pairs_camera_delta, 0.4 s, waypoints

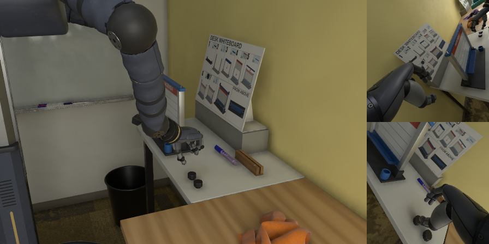R 17 105 1089, 19 81 55, 62 -53 57, 38, tips 15 20 124, 23 73 125, 6 73 125, -10 40 66, -21 39 59. L -157 -268 1556, 30 93 21, -84 15 52, 37, tips 15 -21 125, 24 -73 126, 6 -72 126, -10 -40 66, -22 -39 60. Camera 571, 0 -93 -36

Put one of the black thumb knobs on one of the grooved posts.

R: position x=+9 y=+19 z=-5 rotation rx=+0.9 ry=-1.4 rz=-1.5 grip=+1 thumb thumb_x=+0 thumb_y=+0 thumb_z=+0 index index_x=+0 index_y=-1 index_z=+0 middle middle_x=+0 middle_y=+0 middle_z=-1 ring ring_x=+0 ring_y=+0 ring_z=+0 little little_x=+1 little_y=+0 little_z=+0 | L: position x=+0 y=+0 z=+1 thumb thumb_x=+0 thumb_y=+0 thumb_z=+0 middle middle_x=+0 middle_y=+0 middle_z=+0 ring ring_x=+0 ring_y=+0 ring_z=+0 little little_x=+0 little_y=+1 little_z=-1
